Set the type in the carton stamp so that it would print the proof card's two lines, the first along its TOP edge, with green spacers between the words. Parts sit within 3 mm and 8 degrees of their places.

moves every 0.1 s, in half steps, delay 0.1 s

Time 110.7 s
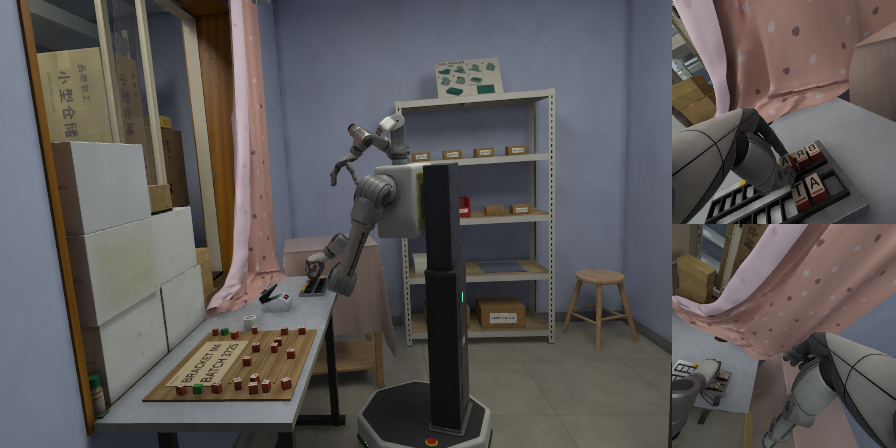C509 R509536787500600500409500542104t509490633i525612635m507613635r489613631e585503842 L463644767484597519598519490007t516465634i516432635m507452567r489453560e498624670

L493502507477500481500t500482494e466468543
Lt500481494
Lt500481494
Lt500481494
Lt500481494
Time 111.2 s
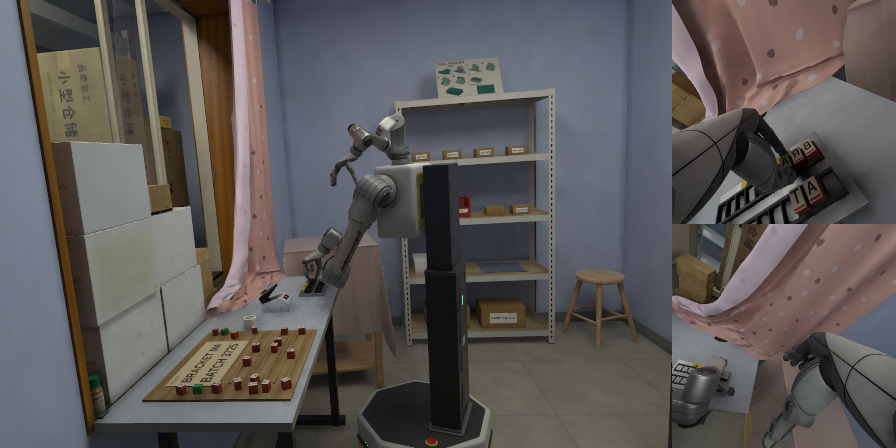C509 R508536787500600500409500542104t509490633i525612635m507613635r489613631e584503842 L462646768497600503599503488008t516465634i516432635m507452567r489453560e492619678

Lt500481494
Lt500481494
L499498496t500481494
L499498494t500481494
Lt500481494
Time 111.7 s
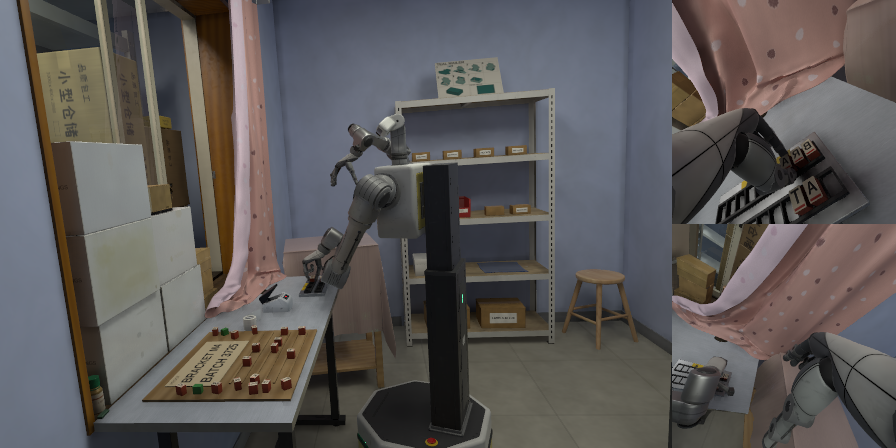C509 R509536787500600500409500542104t509490633i525612635m507613635r489613631e584503842 L462646768497600503599504488008t516465634i516432635m507452567r489453560e492619678

Lt500481494
Lt500481494
Lt500487496i502512496
Lt500497499i500503499
Lt500501500i500499500
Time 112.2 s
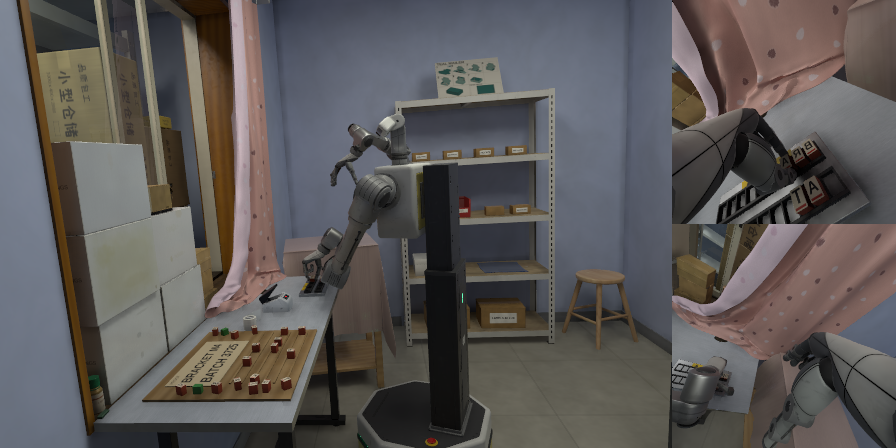C509 R509536787500600500409500542104t509490633i525612635m507613635r489613631e584503842 L462646768497600503599504488008t516466634i516432635m507452567r489453560e492619678

hold
Lt500501500
Li500499500
Lt499503500i500497500
Lt499504500i500496500
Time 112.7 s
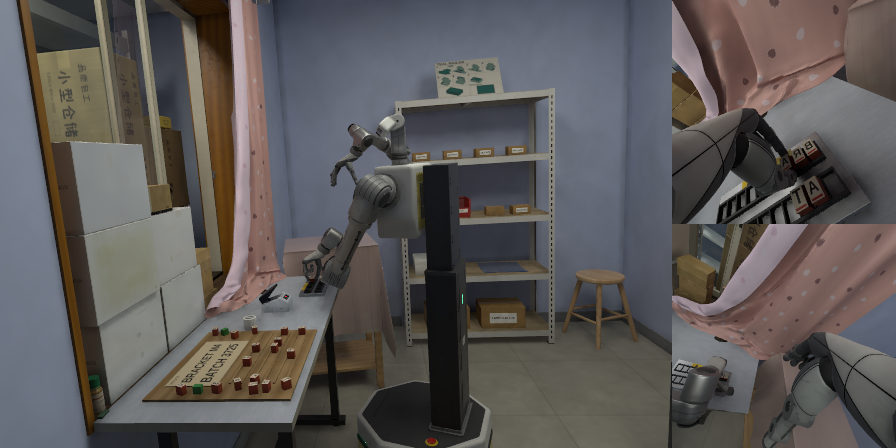C509 R509536787500600500409500542104t509490633i525612635m507613635r489613631e584503842 L462646768497600503599504488011t516468634i516430635m507452567r489453560e492619678

Li500498500m500500501r500501501
Lm500501506r500502505
L502496498t500501500r500503507
L502490498m500500506r500503507e488492504
L502480498m500500502r500501506e477486505
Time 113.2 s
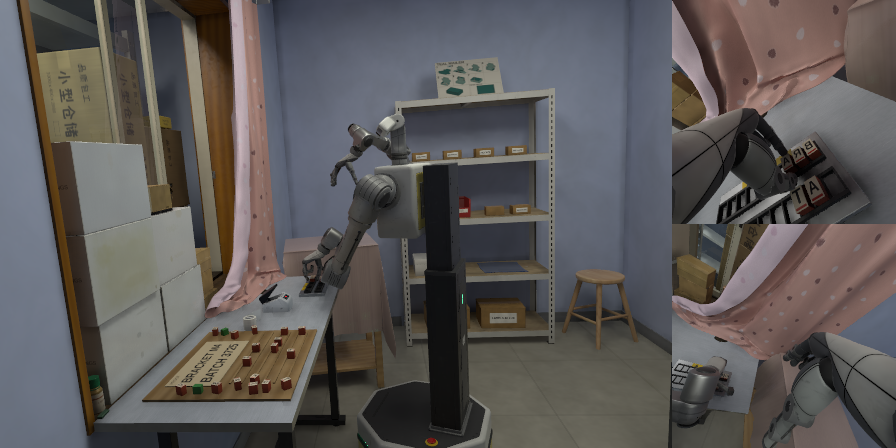C509 R509536787500600500409500542104t509490633i525612635m507613635r489613631e584503842 L462646768497600503599504488016t515472634i516427635m507453572r489455565e492619678

L499470496m500500502e473482506
L498462488500498500500m500500502e480488503
L498460470500494500500r500500501e489498494
L498466446500490498500m500500502e495508477
L496478416500486498500m500500502e499518452
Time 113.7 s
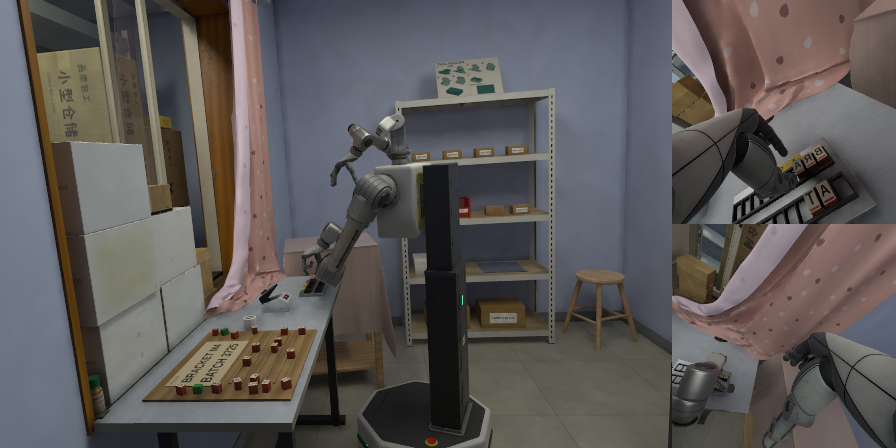C509 R508536787500600500409500542104t509490633i525612635m507613635r489613631e585503842 L462638765496600503599504490016t515472634i516427635m507453576r489456571e487617677

L492488392498482500500m500500502e510528434
L492496376498478500500m500500502e561548434
L491500368498476498500m500500502e602558440
L492502362498476498500m500500502e607550442
L492500364498476500500e588536441
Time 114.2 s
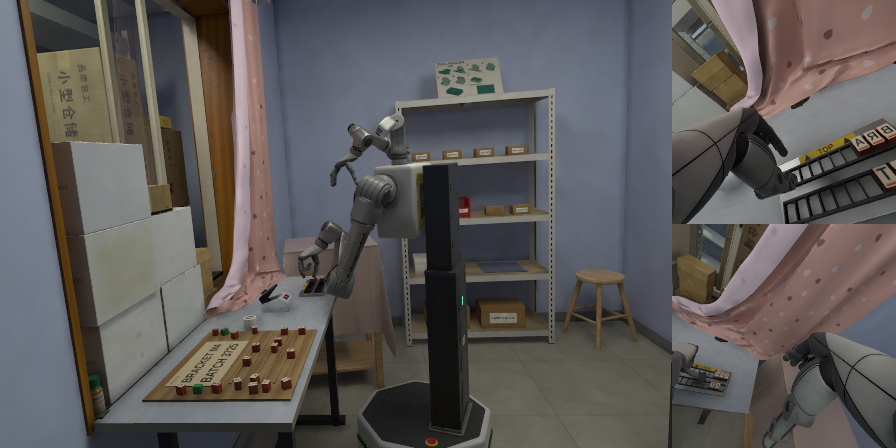C509 R509536787500600500409500542104t509490633i525612635m507613635r489613631e585503842 L460635733498600503600502509016t515472634i516427635m507453579r489457571e505629658

L490502364496476501500e570526439
L490502362496476501500e559518437
L490502362496476501500e551512434
L490500362498476500500
L490500364498476500500
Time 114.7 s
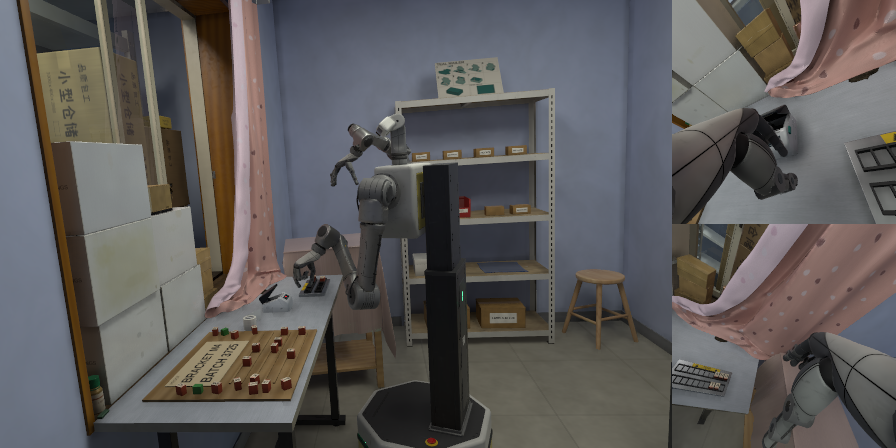C509 R508536787500600500409500542104t509490633i525612635m507613635r489613631e585503842 L457635701498600502596502528016t515472634i516427635m507453580r489457571e518634644

L490500364498476500500
L490500364496474501500
L490500364496474501500
L492500362498476500500e547494451
L492500362498476500500e557496475
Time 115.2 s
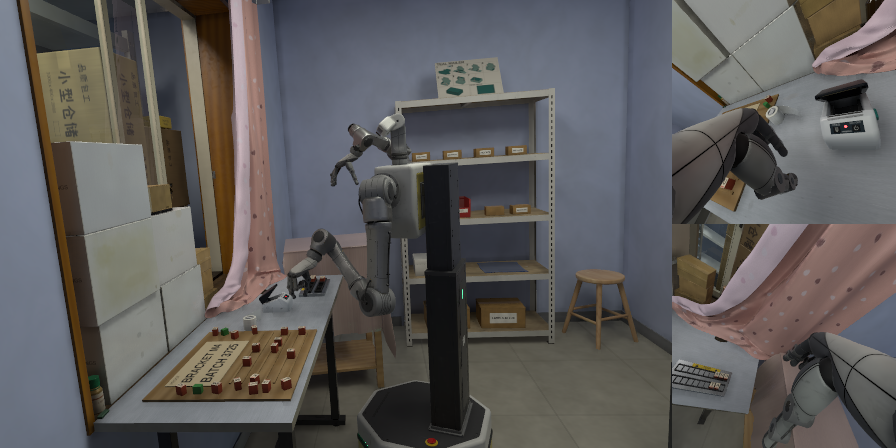C509 R509536787500600500409500542104t509490633i525612635m507613635r489613631e585503842 L455635665498600501587501549016t515472634i516427635m507453580r489457571e529633625

L492500364498476500500e549494479
L490500364498476500500e533488463
L490500362498476500500e523484448
L490500362498476500500e516482447
L492500362496476501500e513482450
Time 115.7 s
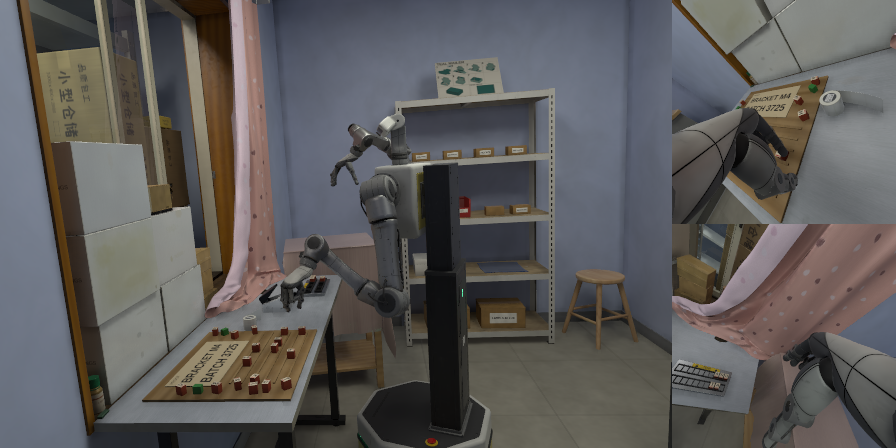C509 R509536787500600500409500542104t509490633i525612635m507613635r489613631e585503842 L453635629499600501575500566016t515472634i516427635m507453580r489457571e540631615

L492500362496476501500e509482452
L490500362498476500500e505480453
L490500362498476500500e500480456
L492500364498476500500e496480458
L492498364498474500500e492480457
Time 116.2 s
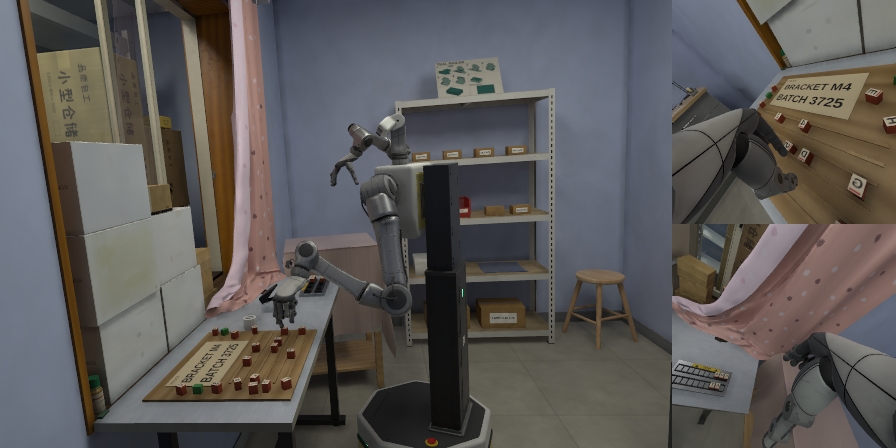C509 R508536787500600500409500542104t509490633i525612635m507613635r489613631e585503842 L450635592499600501559500581016t515472634i516427635m507453580r489457571e543626602

L492498364498474500500
L492500362498476500500
L492500362498476500500
L492500364498476500500e474474457
L490502366498476500500e471470456
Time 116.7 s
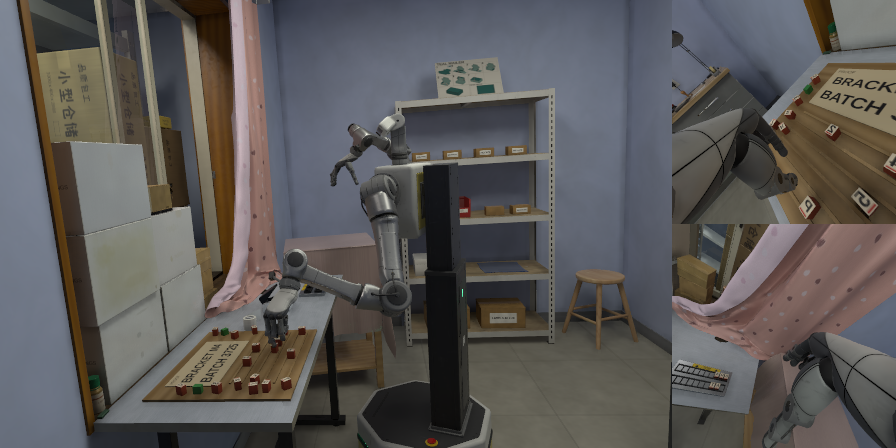C509 R508536787500600500409500542104t509490633i525612635m507613635r489613631e585503842 L448635553500600501537499593016t515472634i516427635m507453580r489457571e536618588

L494504374496478501500e470472460
L496510391496480501500e471476470
L498516415498484500500
L498518446
L500518472498496502500
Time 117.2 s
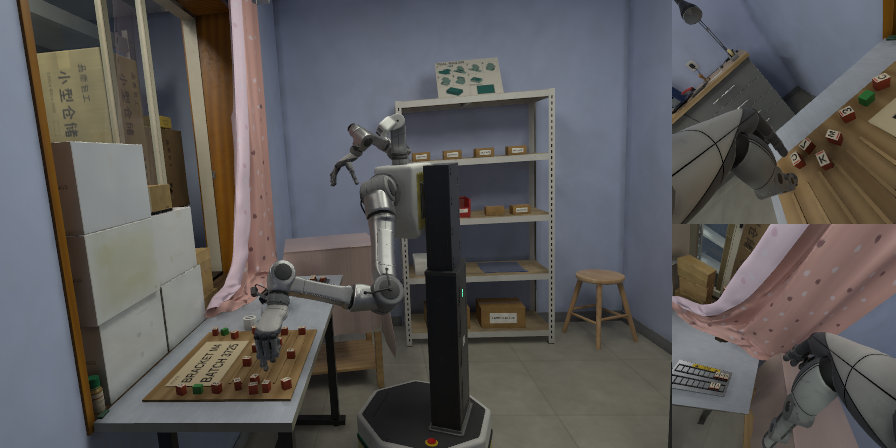C509 R508536786500600500409500542104t509490633i525612635m507613635r489613631e585503842 L446637526501600501521499598016t515472634i516427635m507453580r489457571e530613581

L502514488
L503510495498498500500
L502506500
hold
hold
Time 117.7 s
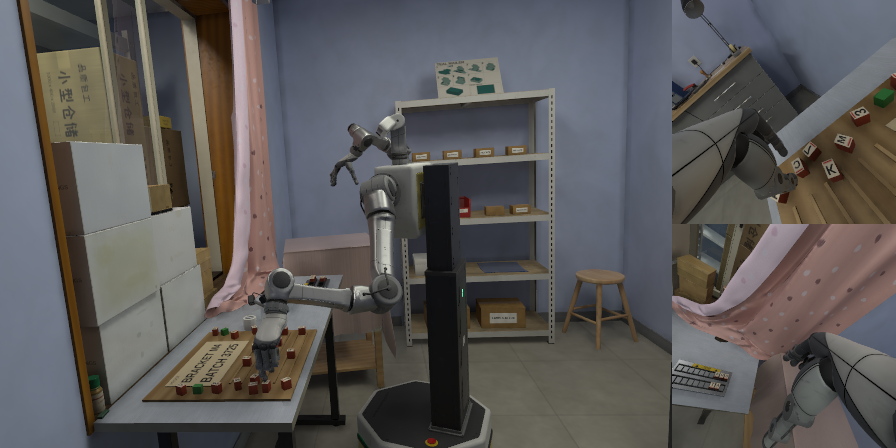C509 R508536787500600500409500542104t509490633i525612635m507613635r489613631e585503843 L446641522500600500519500598016t515472634i516427635m507453580r489457571e529613581

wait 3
L504498501
L505498503
hold
hold
L494506501
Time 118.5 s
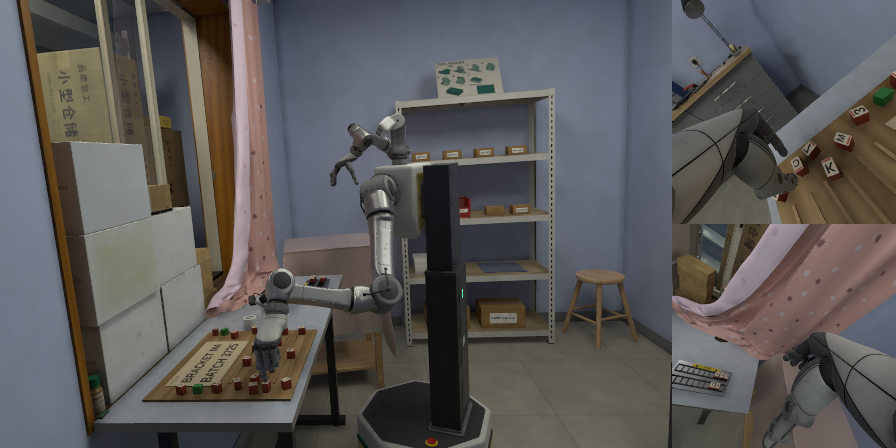C509 R508536787500600500409500542104t509490633i525612635m507613635r489613631e585503842 L446641522500600500519500598016t515472634i516427635m507453580r489457571e529613582

L488516502
L492522501498498502500
L500522500
L504518501500500500500
L504512501
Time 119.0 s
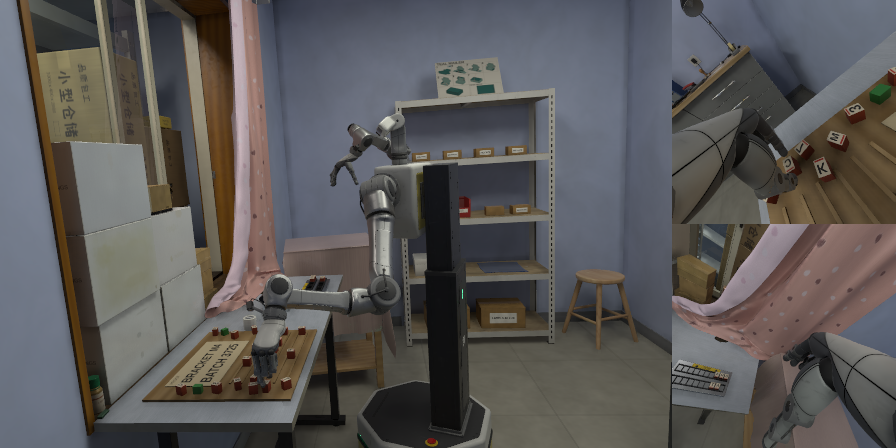C509 R508536787500600500409500542104t509490633i525612635m507613635r489613631e585503843 L444646522500600500518500598016t515472634i516427635m507453580r489457571e528614583

hold
hold
hold
Lt501496500i500502500
Lt501495500i500504500
Lt501495500
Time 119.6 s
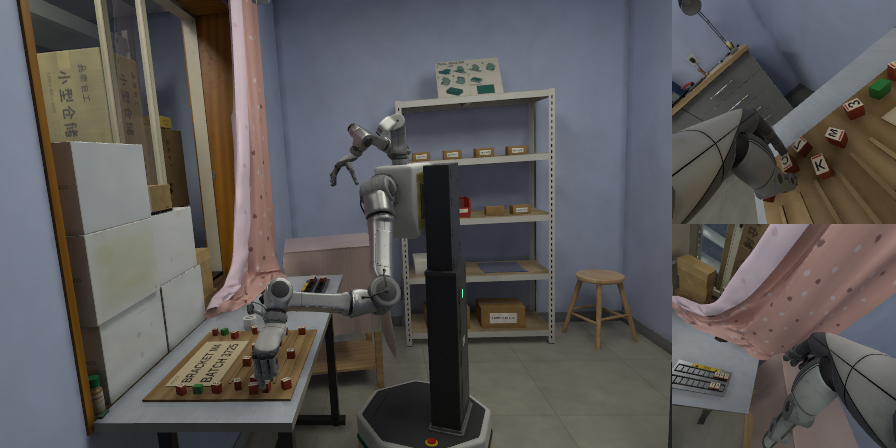C509 R508536787500600500409500542104t509490633i525612635m507613635r489613631e585503843 L444648523500600500519500598015t515471634i516427635m507453580r489457571e528615584

Lt501496500i500504500
Lt501496500i500504500
Lt500497499i500503499
Lt501490497i502510497m500500498r500500498
Lt502483494i503517494m500500496r500500497
L502494500t502481494i503518494r500500497
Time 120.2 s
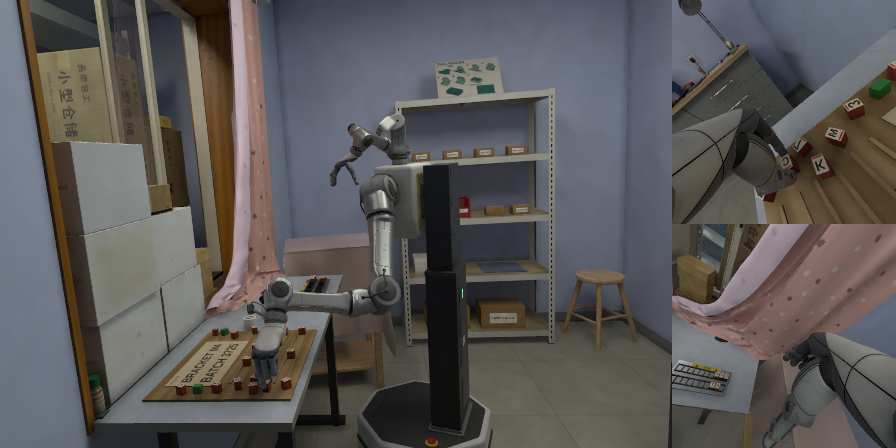C509 R508536787500600500409500542104t509490633i525612635m507613635r489613631e585503843 L444648523500600500519500598008t516466634i517431635m507453580r489457571e528615584

L502486500t501481494i502519494m500500497r500500497
L502476500t501482494m500500497r500500497
L502464502t502482494m500500497r500500497
L501454508t501482494m500500497r500500497
L503450520500504500500t501481494m500500497r500499497
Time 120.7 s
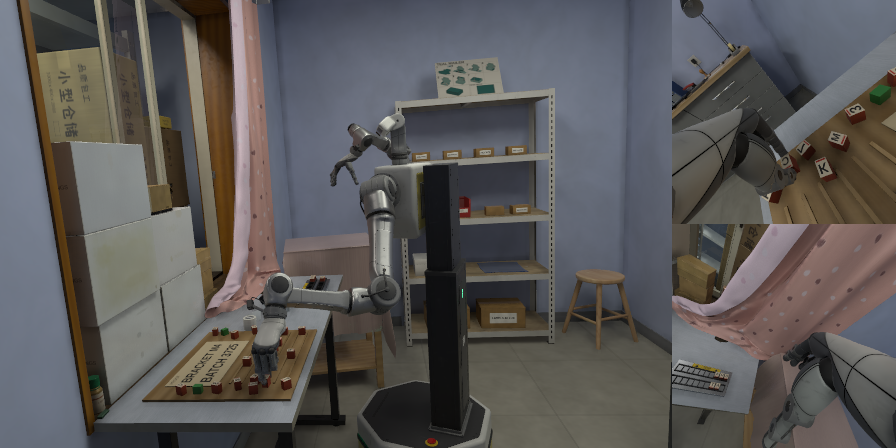C509 R508536787500600500409500542104t509490633i525612635m507613635r489613631e585503842 L444643523500600500519500598007t516465634i516432635m507453574r489456565e528614583

L506456544498508502500t501481494m500500497r500499497e516502500
L509466574498512502500t501481494m500500497e528512510
L511476600498518502500t501481494m500499497r500499498
L514488621501522504500t501481494
L515496631501524504500t501482494r500498499
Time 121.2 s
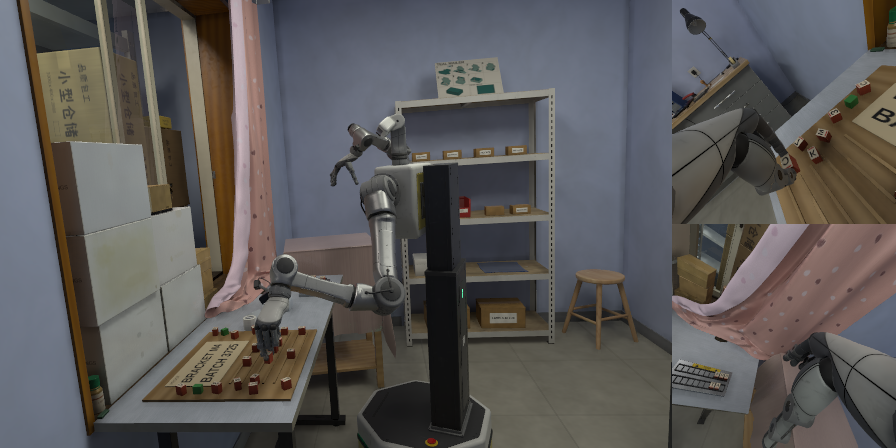C509 R508536786500600500409500542104t509490633i525612635m507613635r489613631e585503842 L445633538498600498528503596007t516465634i516432635m508453569r489455561e533616585

L514500635501524504500t501482494e537526545
L514500635501524504500t501482494e535524543
L514500635501524504500t501482494e531524546
L514502637501524504500t501482494e525522547
L514502637501524504500t501482494e523520547
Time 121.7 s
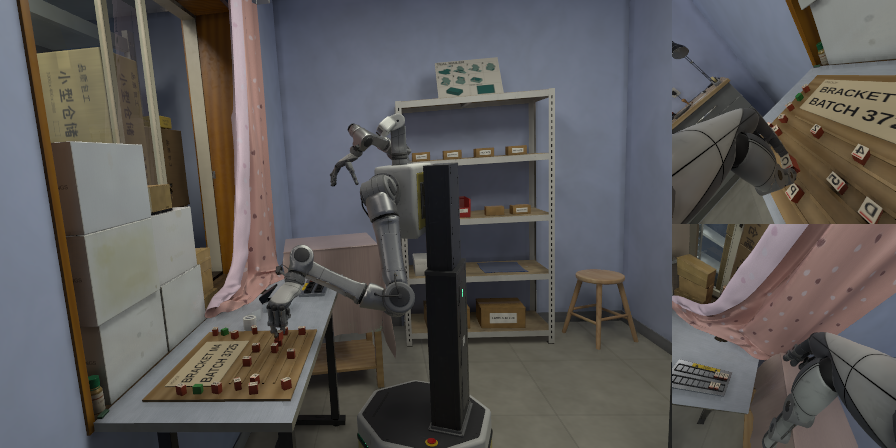C509 R508536787500600500409500542104t509490633i525612635m507613635r489613631e585503842 L448633574493600497548506588007t516465634i516432635m508452568r489453560e543623597

L514502635503524506500t501482494e519520548
L514500633503524506500t501482494e513520549
L512500636503526504500t501482494e510518551
L512500638503526504500t501482494e506516552
L514502635503524506500t501482494e504516552
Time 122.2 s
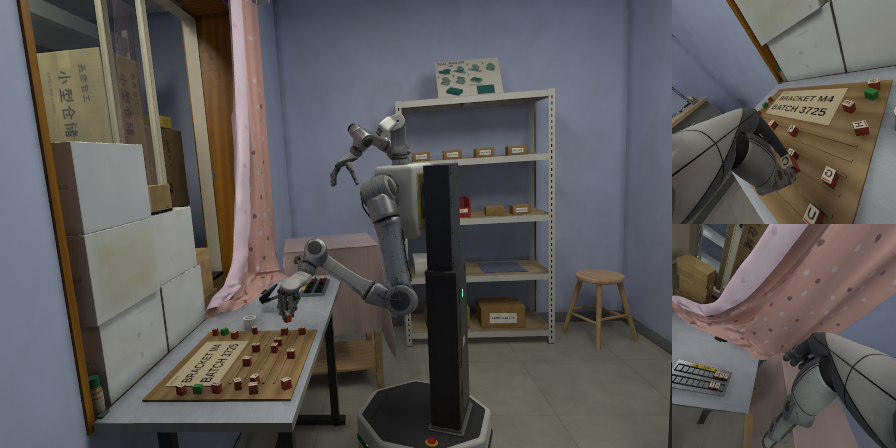C509 R508536787500600500409500542104t509490633i525612635m507613635r489613631e585503842 L451633614488599499567509573007t516465634i516432635m508452568r489453560e548629613

L514502635503524506500t501482494e502516552
L512500636503526504500t501482494e498514553
L512500636505526503500t501482494e494512555
L514502635505524505500t501482494e492512556
L514500635503524506500t500482494e490510554
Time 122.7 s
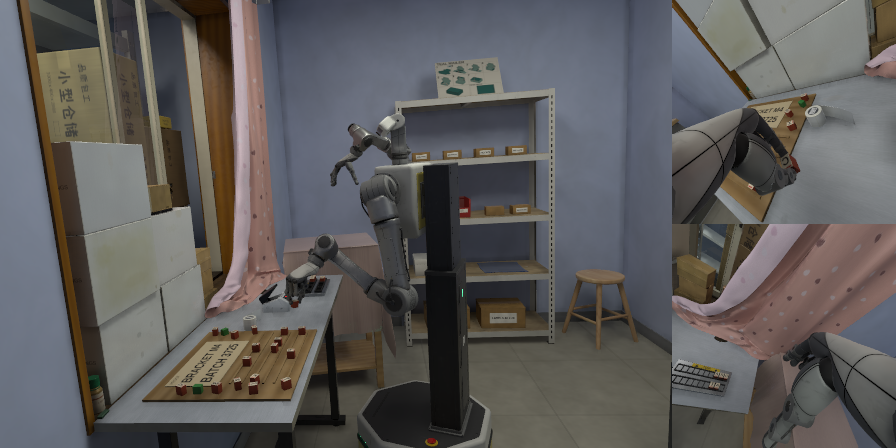C509 R508536787500600500409500542104t509490633i525612635m507613635r489613631e585503842 L454633647484599502580512559007t516465634i516432635m508452568r489453560e548632624

L512500636503526504500t500482494e486508557
L512500636505526503500t500482494e484506557
L512500636505526505500t500482494e484506557
L514500635505526505500t500482494e482504557
L514500635505526503500t500482494e469504553
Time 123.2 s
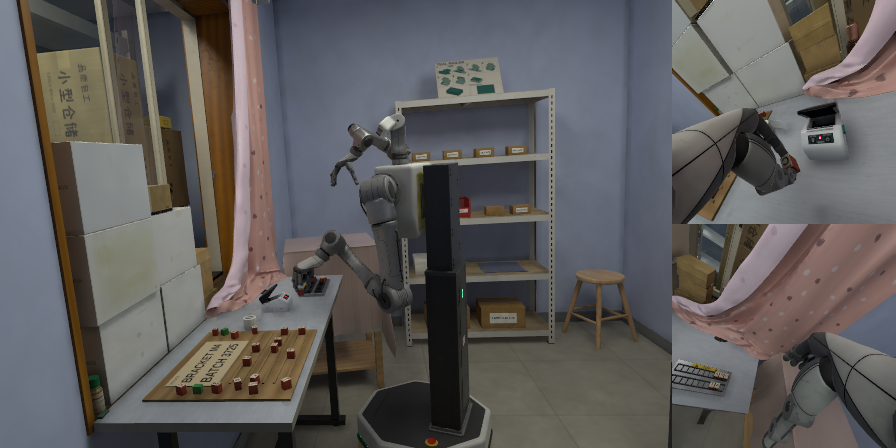C509 R509536787500600500409500542104t509490633i525612635m507613635r489613631e585503842 L457633683480598507590516540007t516465634i516432635m507452568r489453560e544634639

L512500636505526503500t500482494e445502540
L512500636507526503500t500482494e435500538
L512500634507526503500t500482494e429496539
L514498633505526503500t500482494e430492547
L514498633505526505500t500482494e427488551
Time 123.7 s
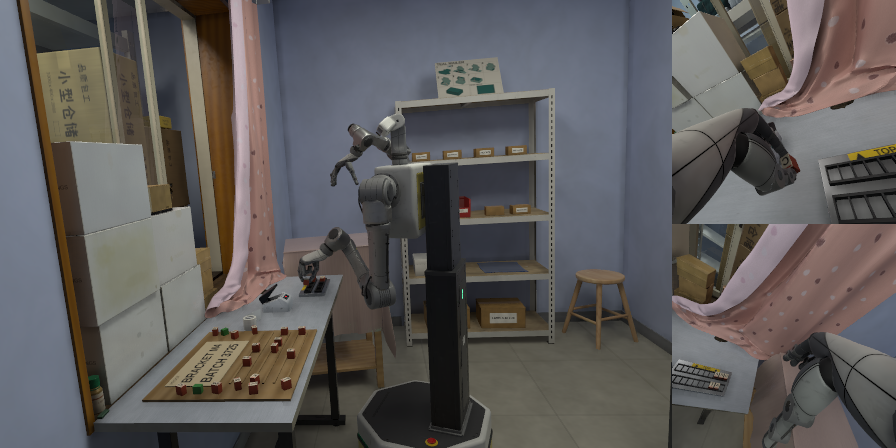C509 R508536787500600500409500542104t509490633i525612635m507613635r489613631e584503842 L460633720479597515597518519007t516465634i516432635m507452568r489453560e530634651

L513498631507524503500t500482494e416484551
L512498626507524503500t500482494e408476550
L510498606505522503500t500482494e422474544
L508500580504516501500t500482494e445478536
L506500552504510499500t500482494e459482524
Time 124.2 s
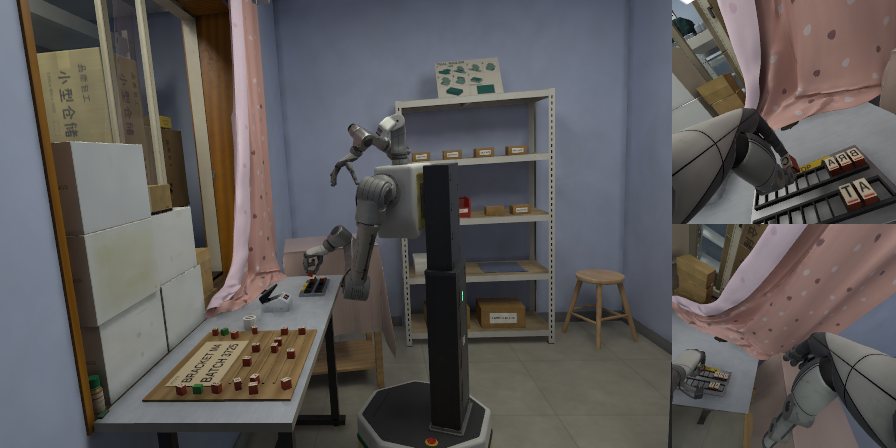C509 R508536787500600500409500542104t509490633i525612635m507613635r489613631e584503842 L462633754479595521598522499007t516465634i516432635m507452568r489453560e509629665

L504504528504506499500t500482494e467488509
L501510508502504500500t500482494e479494497
L500514500t500482494e491500493
L500514498t500482494
L500512498t500482494
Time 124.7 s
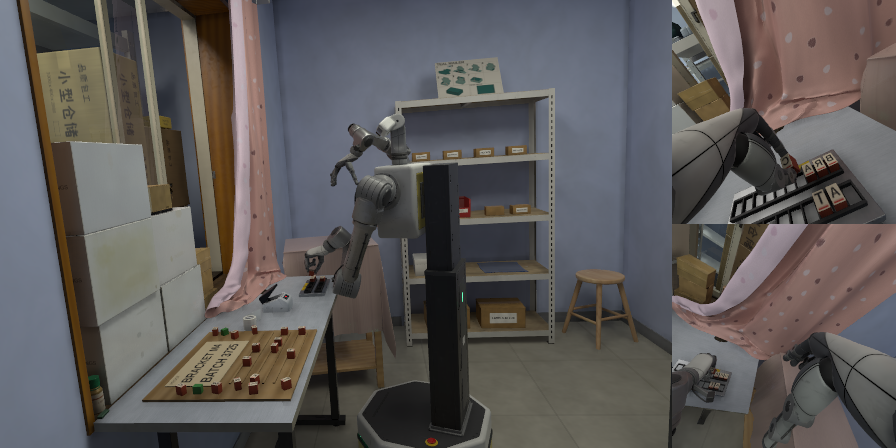C509 R509536787500600500409500542104t509490633i525612635m507613635r489613631e584503842 L463635762480595524597522494007t516465634i516432635m507452568r489453560e503627667

L502508500t500482494
L502504498t500482494
Lt500482494
Lt500482494
L500498498t500482494
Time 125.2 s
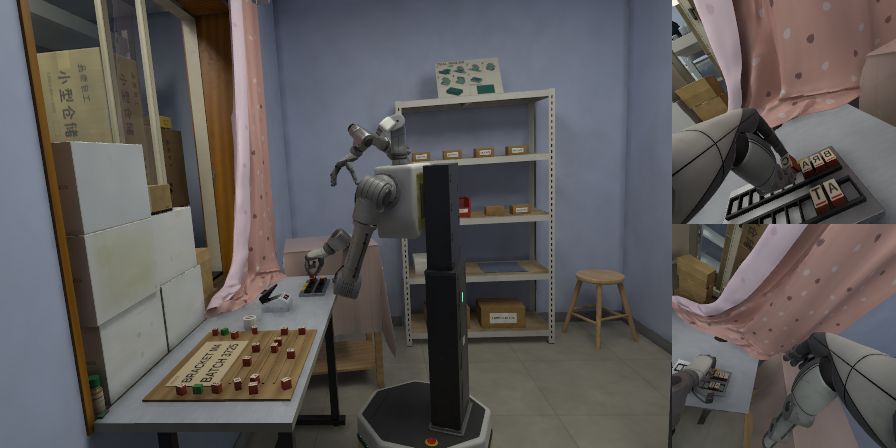C509 R509536787500600500409500542104t509490633i525612635m507613635r489613631e585503842 L463638762480595524597521494007t516465634i516432635m507452568r489453560e503627666

Lt500482494
Lt499482494
Lt499482494i503519493
Lt499482494
L501498496t499482494
Lt499482494
Lt499482494
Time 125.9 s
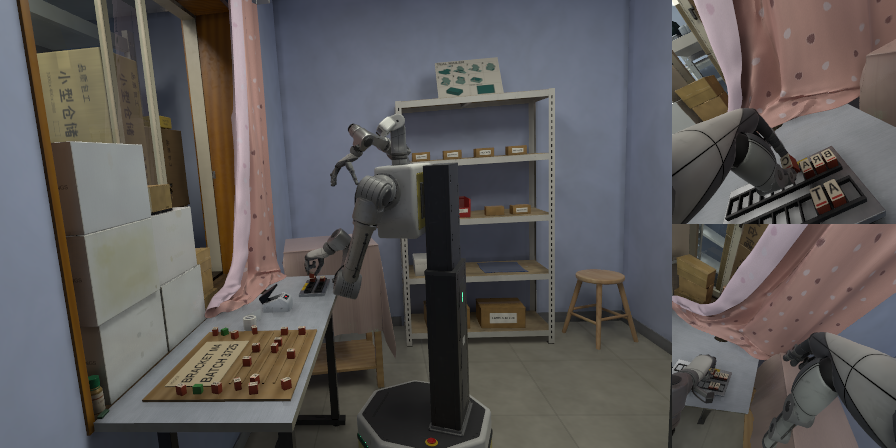C509 R509536787500600500409500542104t509490633i525612635m507613635r489613631e584503842 L463638762480595524598521494008t516466634i516432635m508452568r489453560e503627666

Lt499482494
Lt499482494
L500500498t499481494
L499508496503504504500t499481494
L499518494503506508500t499482494
L499520496t499481494
L500516500t499481494
L500510500500502500500t499481494
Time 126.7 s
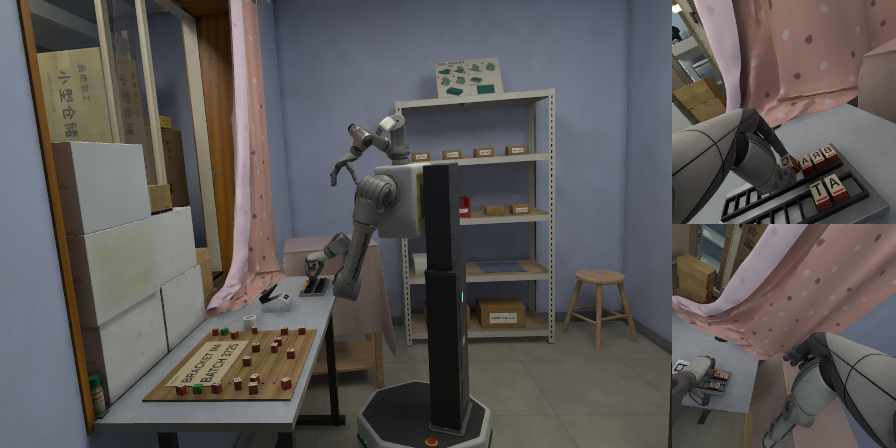C509 R509536787500600500409500542104t509490633i525612635m507613635r489613631e584503842 L462641761478594526597525492008t516466634i516432635m507452568r489453560e503628663

L502506498t499481494
L503504493t499481494
L505502491t499481494
L503500493500500498500t499481494
L500502498495500497500t499481494
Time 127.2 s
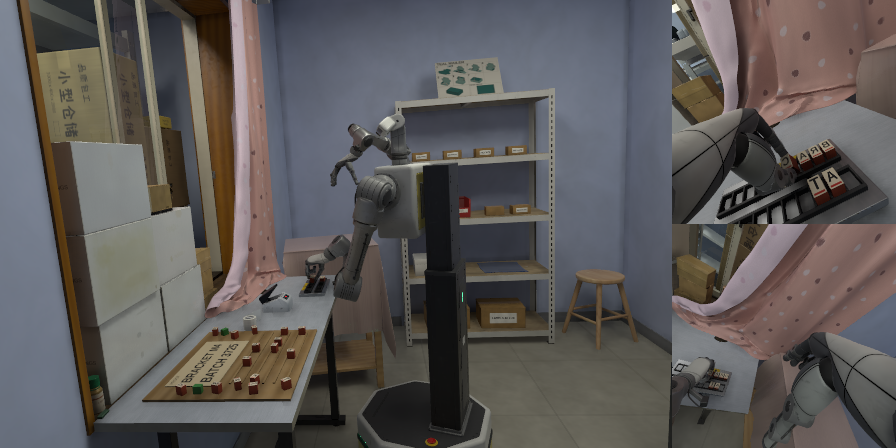C509 R509536787500600500409500542104t509490633i525612635m507613635r489613631e585503842 L463643761478594526596525491008t516466634i516432635m508452568r489453560e503629661

L497504505486500488500t499481494
L493506509475500481500t499481494
L492506511470500476500t499481494e473472563
L492506511470500476500t499482494e452464558
L495502505480500485500t499482494e463472538
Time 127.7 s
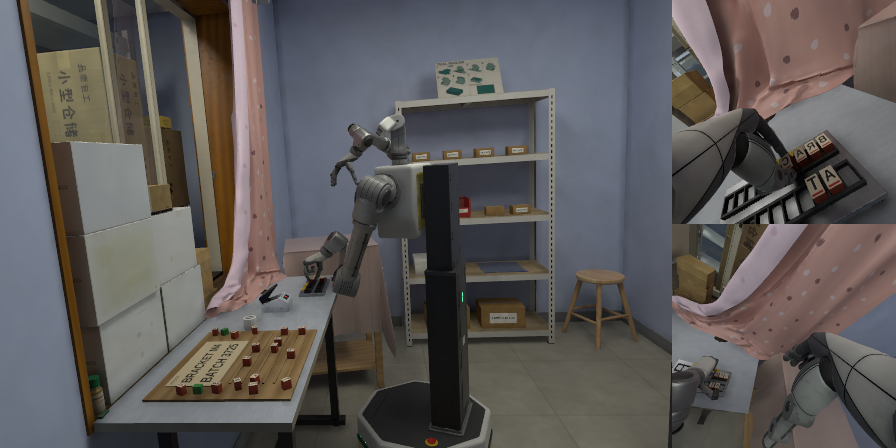C509 R509536787500600500409500542104t509490633i525612635m507613635r489613631e585503842 L462645762491599511599510488008t516466634i516432635m507452568r489453560e501625670

L498496500t499481494
Lt499481494i503518494
Lt499481494
Lt499486496i502514496
Lt500495499i501505499
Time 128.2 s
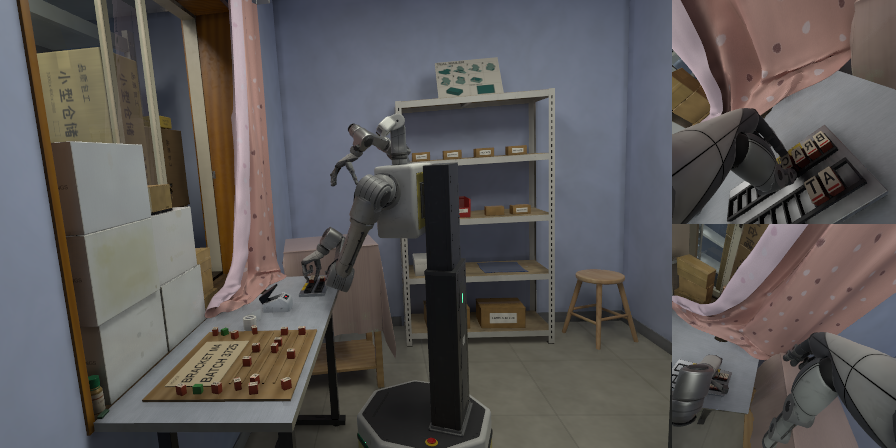C509 R509536787500600500409500542104t509490633i525612635m507613635r489613631e584503842 L461645763498600502599502488008t516466634i516432635m507452568r489453560e496622675

Lt500501500i500500499
Li500499500
hold
Lt500500499i500499500
Lt500503500i500498500
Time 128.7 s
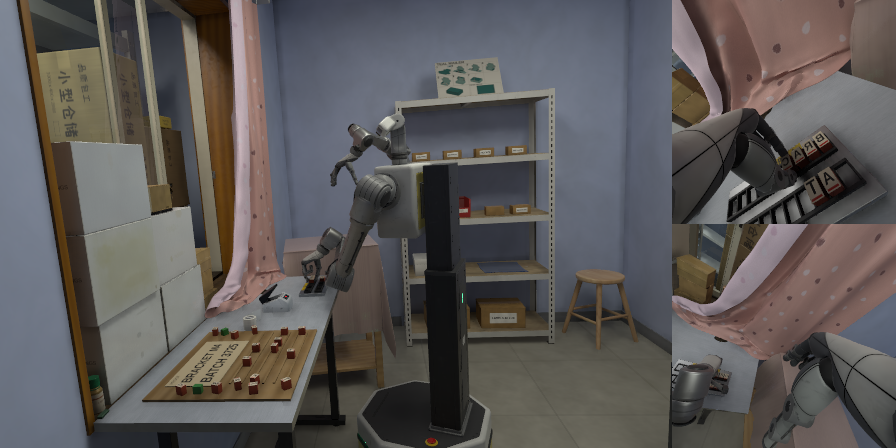C509 R509536787500600500409500542104t509490633i525612635m507613635r489613631e585503842 L461645763498600502599503488011t516468634i516430635m507452568r489453560e496622675

Lt499504500i500497500
Lm500500501r500501501
Lt500502500m500501506r500502505
Lt500501500r500501506
L502492498t500501500m499500507r500501506e490496503
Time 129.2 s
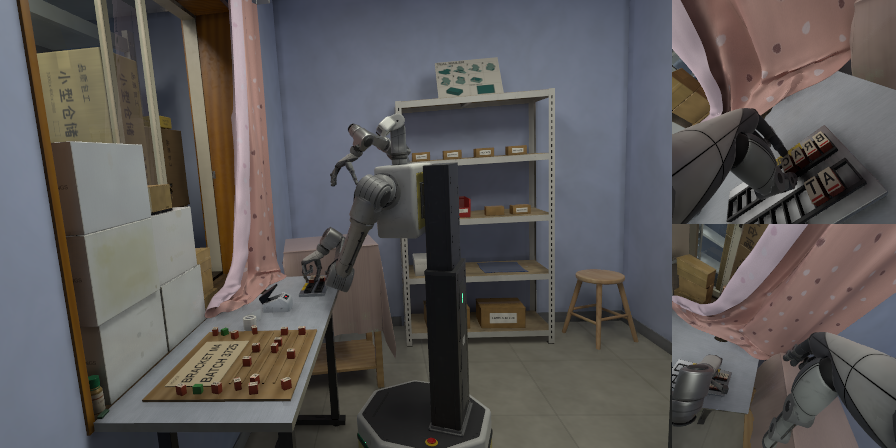C509 R509536787500600500409500542104t509490633i525612635m507613635r489613631e585503842 L461645763498600502599503488016t515471634i516427635m508452570r489455562e496622675

L502482498m499500502r500501505e480490503
L499470496m499500502r500501504e470486504
L499464490500498498500m500500502r500501503e476488503
L498462472500496498500e487496496
L495466452500492500500m500500502e493504481
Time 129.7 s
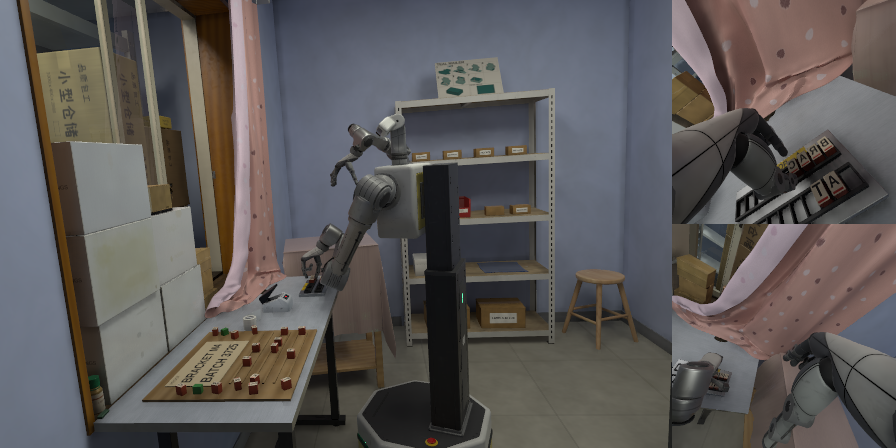C509 R508536787500600500409500542104t509490633i525612635m507613635r489613631e584503842 L461640762498600502599502488016t515472634i516426635m507453576r489456570e491620675

L493476422500486500500m500500502e498514458
L489486397500482500500m500500502e505520437
L486496377498480500500m500500502e525530426
L485500369498480500500e560540428
L486500365498478498500e579540434
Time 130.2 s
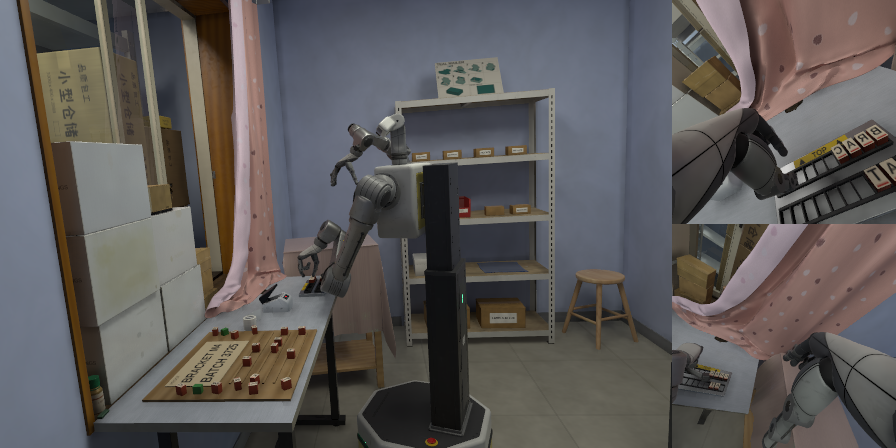C509 R508536787500600500409500542104t509490633i525612635m507613635r489613631e585503842 L459635740498600502600502501016t515472634i516426635m507453579r489457571e493625661

L486500363498476500500e574532437
L484502363498476500500e561522432
L484502363498478500500e550514430
L484500363496478501500
L484500363496476501500e542504429
